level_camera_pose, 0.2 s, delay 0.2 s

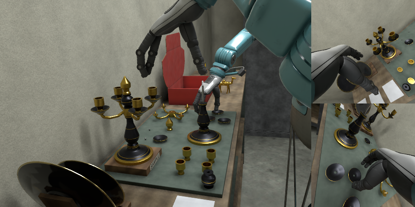R 182 352 988, -1 100 0, -87 -1 -50, 61, tips 15 9 124, 21 85 125, 4 84 125. L 28 96 532, 0 100 0, 94 0 -33, 96, tips 15 12 123, 21 -106 124, 4 -106 125. Camera 408, -2 30 95, 100 8 0
R546588497499600500413499450061t500500500i500500500m500500500 L507524383500600500594500467096t500500500i500500500m500500500

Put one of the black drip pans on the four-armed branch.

R546593497500600500413500450061t500501500
